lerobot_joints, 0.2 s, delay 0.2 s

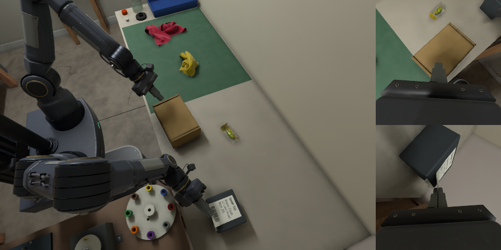R joints 17 45 2 108 53 -69 23, 523 -467 105, 43 -82 -39, 67 0 74, 0. L joints -3 31 18 113 133 -16 13, 495 29 162, 43 -39 -82, -67 -74 0, 0. Torso joints 516. Base. Camera 470 -489 820, 12 46 -88, 94 -34 -4
{"right_j1.pos": 17.2, "right_j2.pos": 45.5, "right_j3.pos": 1.8, "right_j4.pos": 108.0, "right_j5.pos": 53.1, "right_j6.pos": -69.4, "right_j7.pos": 22.9, "right_grip.pos": 0, "left_j1.pos": -3.2, "left_j2.pos": 30.8, "left_j3.pos": 18.0, "left_j4.pos": 113.5, "left_j5.pos": 132.7, "left_j6.pos": -15.9, "left_j7.pos": 13.4, "left_grip.pos": 0, "t1.pos": 516.2, "forward.pos": 0.0, "left.pos": 0.0, "turn_left.pos": 0.0}

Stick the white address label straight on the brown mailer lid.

{"right_j1.pos": 16.1, "right_j2.pos": 40.4, "right_j3.pos": 2.3, "right_j4.pos": 109.6, "right_j5.pos": 55.2, "right_j6.pos": -67.7, "right_j7.pos": 19.2, "right_grip.pos": 0, "left_j1.pos": -3.2, "left_j2.pos": 30.7, "left_j3.pos": 17.9, "left_j4.pos": 113.5, "left_j5.pos": 132.6, "left_j6.pos": -15.9, "left_j7.pos": 13.4, "left_grip.pos": 0, "t1.pos": 516.2, "forward.pos": 0.1, "left.pos": 0.0, "turn_left.pos": 0.0}
